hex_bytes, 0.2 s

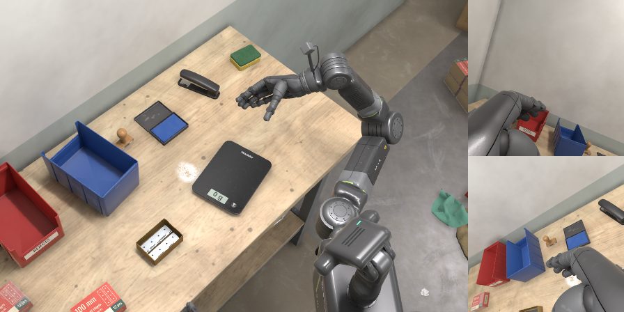R 133 1132 891, -66 35 -66, -52 41 75, 96, tips 15 -12 123, 21 106 124, 4 106 125, -13 107 122, -28 104 102. L 47 1113 352, -8 40 91, 93 35 -8, 96, tips 15 12 123, 21 -106 124, 4 -106 125, -13 -107 122, -28 -104 102. Camera 1494, 6 83 55, 100 -7 0

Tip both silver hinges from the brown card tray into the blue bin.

7E08698647EA7CA809000800800800800800800800800800800800800800800800800800800800800800000800800800800800800800800800800800800800800800
